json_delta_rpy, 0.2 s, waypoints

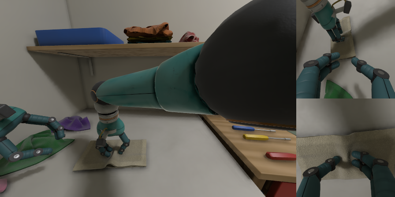R 496 147 782, 9 1 -100, -8 100 1, 26, tips 0 -21 146, 12 22 146, -12 22 147. L 422 295 879, 34 -58 -74, -90 2 -43, 26, tips 0 22 145, 12 -21 146, -12 -21 147. Base. Head 3 17. Camera 201 5 1085, 95 5 -30, 5 -100 0

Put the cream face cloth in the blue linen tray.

{"right": {"position": {"x": 0.0, "y": -0.9, "z": -1.8}, "rotation": {"roll": -0.2, "pitch": 0.0, "yaw": -0.1}, "grip": 0.14, "thumb": {"thumb_x": 0.0, "thumb_y": 5.0, "thumb_z": 0.0}, "index": {"index_x": 0.0, "index_y": -5.0, "index_z": 0.0}, "middle": {"middle_x": 0.0, "middle_y": -5.0, "middle_z": 0.0}}, "left": {"position": {"x": 0.3, "y": 0.2, "z": -0.2}, "thumb": {"thumb_x": 0.0, "thumb_y": 0.0, "thumb_z": 0.1}, "index": {"index_x": 0.0, "index_y": 0.1, "index_z": 0.1}, "middle": {"middle_x": 0.0, "middle_y": -0.7, "middle_z": -0.2}}, "head": {"pan": 0.1, "tilt": 0.1}}
